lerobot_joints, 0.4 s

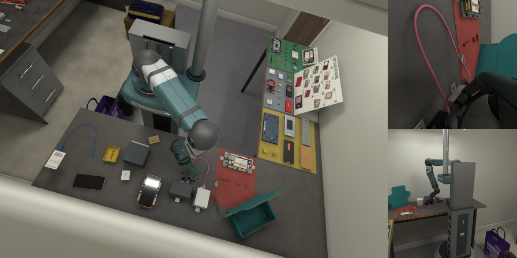R joints -48 81 122 -70 -60, 332 276 43, 64 -6 -77, -4 99 -12, 0, tips 17 38 105, 20 51 106, 6 45 66. Torso joints 869. Base. Camera 541 209 1102, -45 2 -89, -22 97 14
{"j1.pos": -48.4, "j2.pos": 81.3, "j3.pos": 121.6, "j4.pos": -69.8, "j5.pos": -59.9, "grip.pos": 0, "thumb_x.pos": 17.3, "thumb_y.pos": 38.2, "thumb_z.pos": 104.6, "index_x.pos": 19.5, "index_y.pos": 50.7, "index_z.pos": 105.8, "middle_x.pos": 6.5, "middle_y.pos": 44.7, "middle_z.pos": 65.5, "t1.pos": 868.9, "forward.pos": 0.0, "left.pos": 0.0, "turn_left.pos": 0.0}

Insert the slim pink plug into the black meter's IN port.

{"j1.pos": -48.5, "j2.pos": 81.2, "j3.pos": 121.3, "j4.pos": -69.6, "j5.pos": -59.8, "grip.pos": 12, "thumb_x.pos": 17.5, "thumb_y.pos": 29.4, "thumb_z.pos": 106.8, "index_x.pos": 17.1, "index_y.pos": 66.4, "index_z.pos": 108.1, "middle_x.pos": 6.2, "middle_y.pos": 43.9, "middle_z.pos": 72.5, "t1.pos": 868.9, "forward.pos": 0.0, "left.pos": 0.0, "turn_left.pos": 0.0}
